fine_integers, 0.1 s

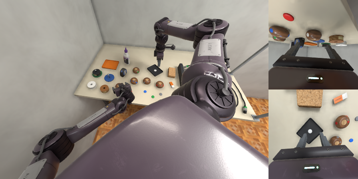R 420 -615 117, -11 -9 -99, -65 76 0, 45. L 481 -233 69, 79 -22 -57, 26 96 -1, 96. Camera 107 -51 646, 40 -36 -84, -67 -75 0
41966,-61482,11727,10508,-28187,666,4522,48110,-23322,6903,2867,21623,-1594,9555

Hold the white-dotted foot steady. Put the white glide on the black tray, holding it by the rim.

41541,-61010,13192,10495,-28170,645,4522,46920,-23002,9819,2843,21613,-1560,9555
